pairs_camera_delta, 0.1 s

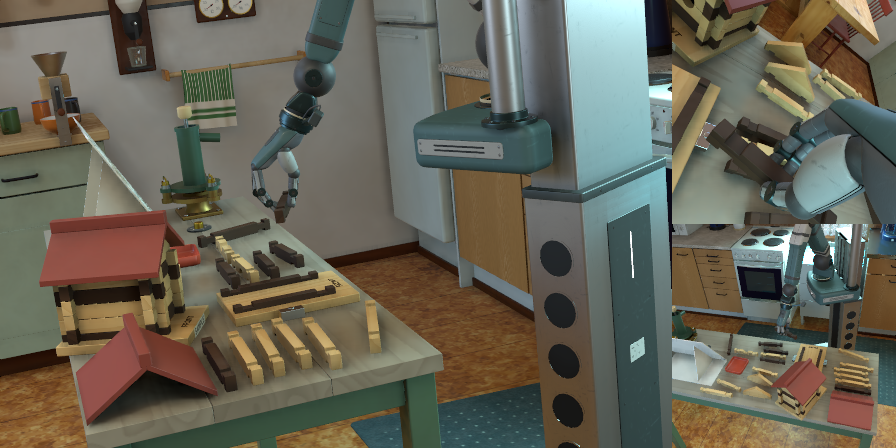R -97 -40 1886, 25 94 23, -97 23 11, 12, tips 16 34 124, 24 61 125, 6 61 125. Base. Camera 550, -11 -96 -24

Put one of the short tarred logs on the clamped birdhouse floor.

position x=-28 y=+33 z=-44 rotation rx=-0.7 ry=-6.6 rz=-1.1 grip=-12 thumb thumb_x=+0 thumb_y=+9 thumb_z=-3 index index_x=-1 index_y=-4 index_z=-1 middle middle_x=+0 middle_y=-4 middle_z=-2 | base forward=+0 left=+0 turn_left=+0.0
